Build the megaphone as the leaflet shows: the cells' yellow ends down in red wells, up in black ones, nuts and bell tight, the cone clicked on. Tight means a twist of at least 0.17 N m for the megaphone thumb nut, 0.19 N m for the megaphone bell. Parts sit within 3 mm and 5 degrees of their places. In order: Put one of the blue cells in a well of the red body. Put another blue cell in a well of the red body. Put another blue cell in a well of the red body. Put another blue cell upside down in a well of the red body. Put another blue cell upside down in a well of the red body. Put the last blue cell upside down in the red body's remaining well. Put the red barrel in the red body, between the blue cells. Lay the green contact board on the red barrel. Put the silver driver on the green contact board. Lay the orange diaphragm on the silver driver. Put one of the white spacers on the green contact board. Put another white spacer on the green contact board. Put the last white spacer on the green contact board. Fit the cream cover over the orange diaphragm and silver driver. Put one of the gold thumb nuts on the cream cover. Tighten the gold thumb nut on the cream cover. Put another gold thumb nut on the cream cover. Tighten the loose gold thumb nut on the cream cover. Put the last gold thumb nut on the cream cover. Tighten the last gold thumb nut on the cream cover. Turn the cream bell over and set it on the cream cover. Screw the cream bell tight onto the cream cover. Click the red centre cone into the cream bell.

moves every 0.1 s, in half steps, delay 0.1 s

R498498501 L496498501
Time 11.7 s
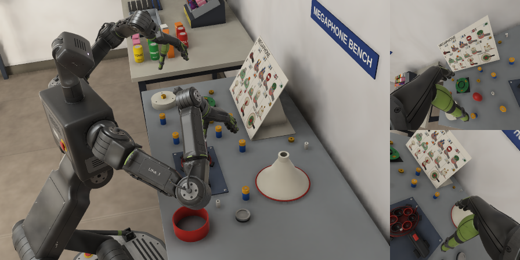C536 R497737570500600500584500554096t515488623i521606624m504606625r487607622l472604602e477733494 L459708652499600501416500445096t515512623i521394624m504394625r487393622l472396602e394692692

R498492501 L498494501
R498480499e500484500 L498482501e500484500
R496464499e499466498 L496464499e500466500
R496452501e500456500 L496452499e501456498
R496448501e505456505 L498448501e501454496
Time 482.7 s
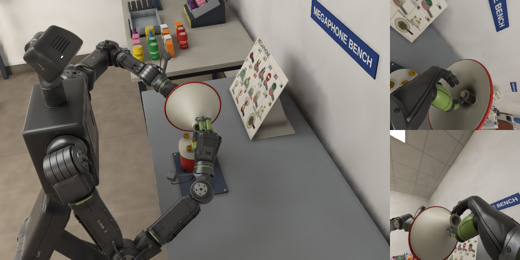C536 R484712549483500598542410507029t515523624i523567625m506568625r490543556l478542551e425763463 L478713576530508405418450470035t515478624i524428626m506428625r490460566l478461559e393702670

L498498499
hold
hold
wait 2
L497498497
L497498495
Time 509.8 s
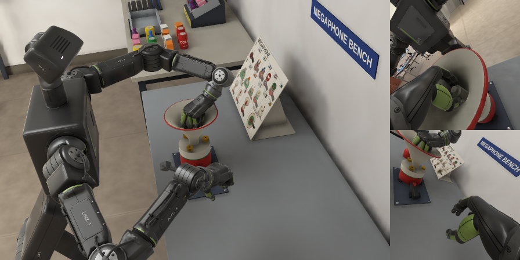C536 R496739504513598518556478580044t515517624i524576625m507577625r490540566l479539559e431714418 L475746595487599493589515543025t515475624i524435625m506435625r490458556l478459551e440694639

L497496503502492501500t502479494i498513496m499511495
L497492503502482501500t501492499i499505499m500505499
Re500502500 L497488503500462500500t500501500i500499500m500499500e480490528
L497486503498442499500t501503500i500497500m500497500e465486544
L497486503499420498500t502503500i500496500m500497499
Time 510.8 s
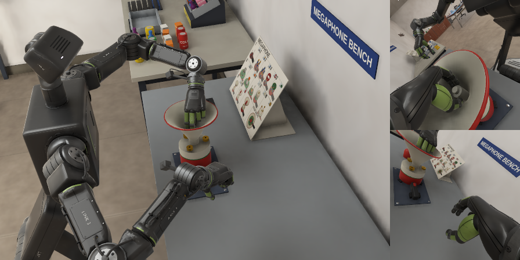C536 R496738504513598518556478580044t515517624i524576625m507577625r490540566l479539559e431714418 L475745595500599488494512599033t515478624i524430626m506430625r490459558l478459553e413690663

L497498497498414499500r500501503l501501504e433478532
L497494497496430499500r500500502e459464514
L497496497498440499500
L497498497499446498500r500500502l500500502
L497496497499450498500e487466501
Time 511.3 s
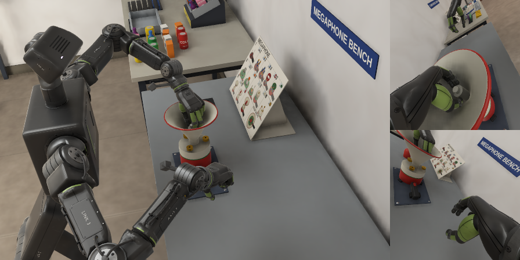C536 R496739504513598518556478580044t515517624i524576625m507577625r490540566l479539559e431714418 L475745595508599491434513575033t515478624i524429626m506429625r490460561l478460557e401682667

L496496499500452500500r500500502l500500502
L496498499500450500500i499500500r500500502
L498500499500444500500r500500502
L500498500500438500500r500500502l501500501
L501496498500434500500e542504482
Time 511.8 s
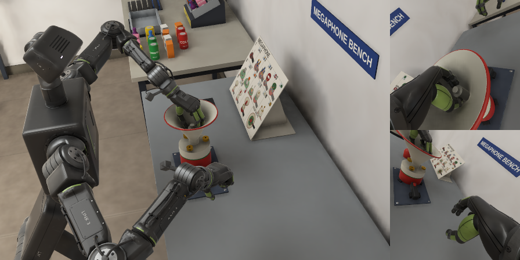C536 R496739504513598518556478580044t515517624i524576625m507577625r490540566l479539559e431714418 L475745596512599496407512533033t515478624i523429626m506429625r490460565l478460559e403682667

L501496498500422500500r500499502
L499498498501406498500e595492449
L499498498502408499500
L501498498502418499500
L498502499502438501500e571500438
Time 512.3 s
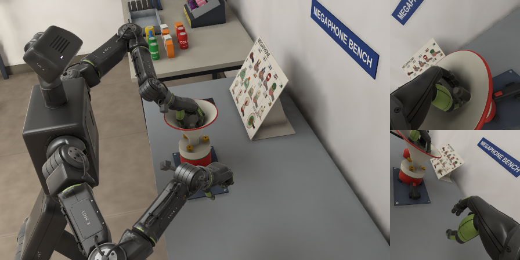C536 R496739504513598518556478580044t515517624i524576625m507577625r490540566l479539559e431714418 L475745596513599506410514458034t514479624i523429626m506429625r490459566l479460560e425681654

L498508501502458501500t501498500
L497508503501476502500
Lt502498500
L497500503500498500500t502498500
hold
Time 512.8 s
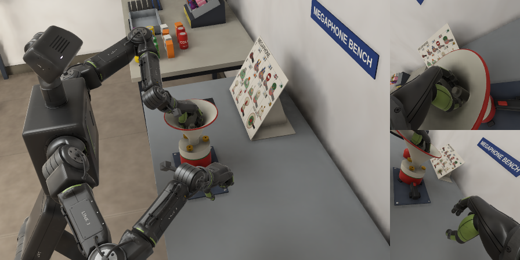C536 R496739504513598518556478580044t515517624i524576625m507577625r490540566l479539559e431714418 L475746595511599509421514441033t515478624i523429626m506430625r490459566l479460560e431681648

L499500502
Li500504500m500503500
L499502502t500499500i500506500m500504500
L499504502499500502500i500506500m500505500
Lt500499500i500506500m500505500
Lt500499500i500501500m500505500
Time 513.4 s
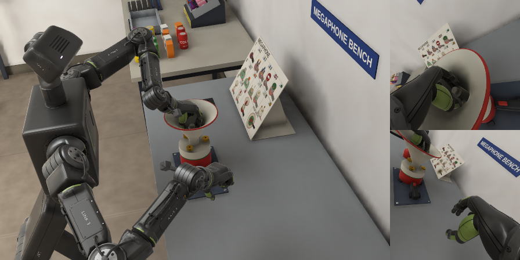C536 R496739504513598518556478580044t515517624i524576625m507577625r490540566l479539559e431714418 L475746596510599509421514441029t515479625i523434626m506434625r490459566l479460560e431682648

Lt500496499i500503499m500501499
L498500501500502500500t501484497i499508498m500505498r500500498l500500499
L498500499500518500500t502474493i498513496m499509496r500500497l500500497
L498500501498538499500t502474493i498513496m499510496
L498500501498562499500t503472491i498515495m499512495r500500497l501500497e438496554
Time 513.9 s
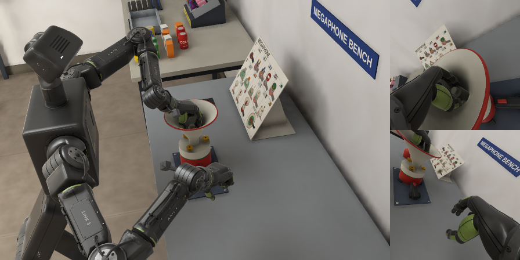C536 R496739504513598518556478580044t515517624i524576625m507577625r490540566l479539559e431714418 L475746595511599507413513452025t515477624i523436626m506436625r491459564l479460557e428682652

L497500503498582499500t503472491m500512495r500500497
L497500503498592499500l500500498
L497500503498592499500r499500497l500500498e407502551
L498500501498586499500e432484529
L498500501498568499500i498516494r500499497l500499498
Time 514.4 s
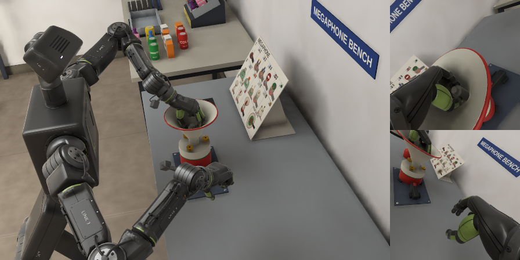C536 R496739504513598518556478580044t515517624i524576625m507577625r490540566l479539559e431714418 L475747595511599497405512529025t516476624i524436626m506436625r490460560l479460554e406680665

L496500501498554499500
L496500501498548499500
L498500501498546499500r500499498l500499498
L498500501498544499500e502500501
L498500501500542500500e502530507
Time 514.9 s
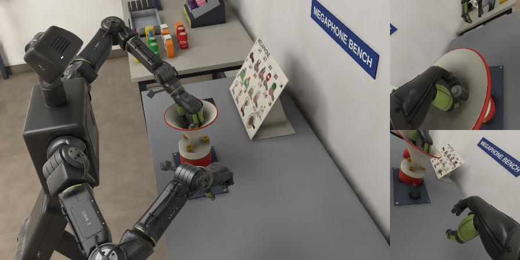C536 R496739504513598518556478580044t515517624i524576625m507577625r490540566l479539559e431714418 L475747595508599491428513569024t515476624i525436626m506436625r490458557l478459551e403677666

L498500501500544500500r499499499
L498500501500554500500e516562502
L498500501498566499500e526570497
L497500503498574499500
L498498501498588499500
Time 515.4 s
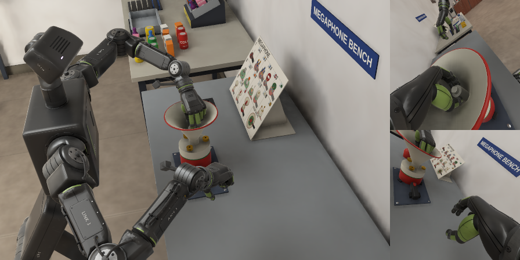C536 R496739504513598518556478580044t515517624i524576625m507577625r490540566l479539559e431715418 L475747595502599487474513596024t515475624i525435626m506436625r490457556l478458551e409691665

L499498502498604499500
L499500502498610499500
L498498501499610498500e598510421
L498498501501602498500
L498498501500590500500e573490422
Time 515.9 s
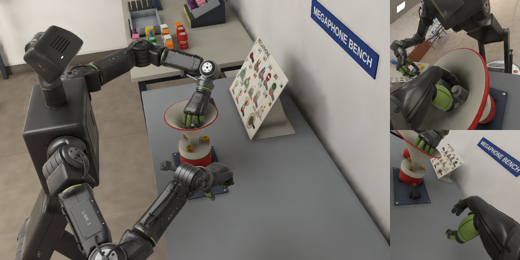C536 R496738504513598518556478580044t515517624i524576625m507577625r490540566l479539559e431713418 L475746595490599489564515575024t515475624i525435626m506436625r490457556l478458551e432695648

L497498503500572500500
L499498504502552501500
L499498504502528501500
hold
hold
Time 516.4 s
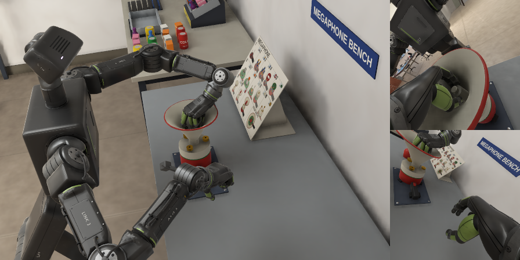C536 R496739504513598518556478580044t515517624i524576625m507577625r490540566l479539559e431714418 L475746595486599494589515543024t515475624i525435626m506435625r490457556l478458551e440694638

Li496517494m500513494r500499500
Lt503480495i497513496m500510496
L499496504500492500500t501493499i499505499m500504499r500500499
L499492504500482500500t500501500i501499500m500499500r500501500e492492512
L496488505500462500500t500503500i501497500m500497500e479492530
L497486503500442500500t501504499i500496499m500497499e464494548
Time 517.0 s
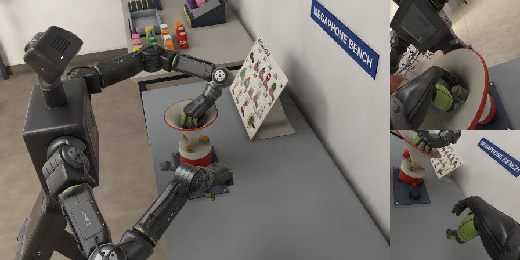C536 R496739504513598518556478580044t515517624i524576625m507577625r490540566l479539559e431714418 L475746595487599493585515551028t514477624i525433626m507433626r490458556l478458551e438693641

L497490503500420500500t501503500e445498566
L497494503500402500500t500501500e423498578
L495496503500394500500t500499500i500498500m500498500r500501504l500501503
Re502502501 L496498501500392500500t500498500e404490571
L496498499500396500500i499499500l501503504
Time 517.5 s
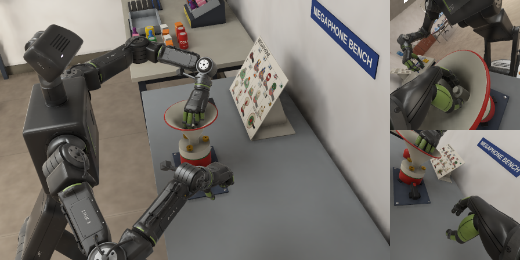C536 R496739504513598518556478580044t515517624i524576625m507577625r490540566l479539559e431713418 L475745595496599487521513597034t515479624i525429625m507430625r490459558l478459552e418692660

L496496499500398500500r500501505l501501505
L496496499499412498500e434472530
L497496497499430498500r500500504
L497496497499440498500r500500502l500500502
L497496497498446499500r500500502e483462502
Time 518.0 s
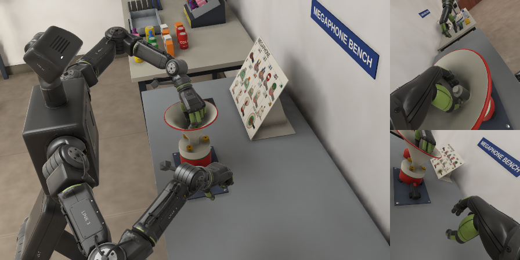C536 R496739504513598518556478580044t515517624i524576625m507577625r490540566l479539559e431714418 L475745595506599490445512583034t515478624i524429625m507429625r490460564l479460558e402685667

L497496497498448499500
L496496499500450500500
L496500499500450500500
L498500499500444500500
L500498500500438500500e528504489
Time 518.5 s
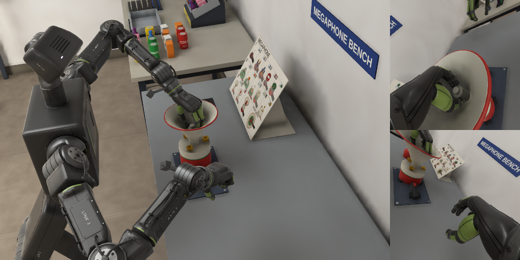C536 R496739504513598518556478580044t515517624i524576625m507577625r490540566l479539559e431714418 L475745595510599494413512547034t515478624i524429625m507429625r490460566l478461559e402681667

L501496498502432499500
L501496498502418499500
L501498498500406500500e596494445
L499498498500410500500
L498498499502420499500t501499500
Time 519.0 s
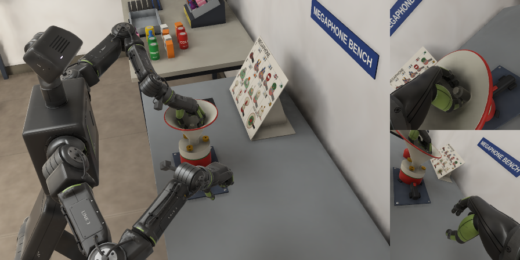C536 R496739504513598518556478580044t515517624i524576625m507577625r490540566l479539559e431714418 L475745595512599503404513476034t514478624i524429625m507429625r490460566l478461559e421680656

L498504499504440501500t501497500i500501500m500501500
L498508499502462501500t501492499i500503499m500503499r500500498l500500499
L498506501502480501500t502488498i499505499m500505499r500500497l501500497e522498479
Lt501500500i500499500m500499500r500500501l500500501
Lm500497501r500500502
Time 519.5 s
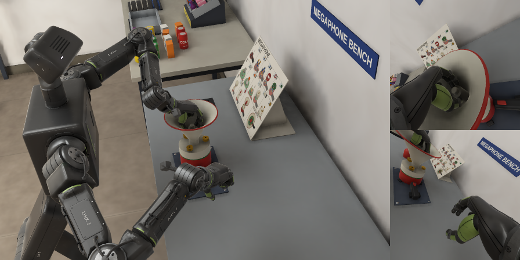C536 R496739504513598518556478580044t515517624i524576625m507577625r490540566l479539559e431714418 L475746595511599509420514441028t514476624i523432624m507432624r490460564l479461558e431681648

L501500504499500502500l500500502
hold
Lt500500501i500503500m500504500
L499504504
L499506504i500503500m500504500
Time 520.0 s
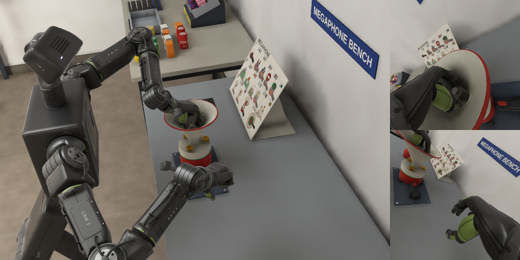C536 R496739504513598518556478580044t515517624i524576625m507577625r490540566l479539559e431714418 L475746595511599509420514441032t515479625i524431625m507432625r490460566l479461560e431681648

L497504503t500499499i500503500m500504500
Li500503500m500504500
Li500503500m500499500
L498500501500504500500i500503500m500499500
L498500501500520500500t500499500i500504500
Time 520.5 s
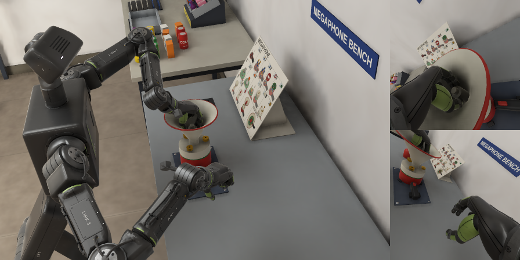C536 R496739504513598518556478580044t515517624i524576625m507577625r490540566l479539559e431714418 L475747596510599509420513441029t515480624i524435625m507436625r490460566l479461560e431681648

L498498501500542500500t500494499i500501499m500503499
L497498503498566499500t501483497i499506498m499508498r500500497l500500498e429498562
L497500503498584499500t502473492i498511496m499512495l501500497
L497498503498592499500t501471491i498512496m499512495r500500497
L497498503498594499500i498513496m500513495r500500497l501499497e407500551
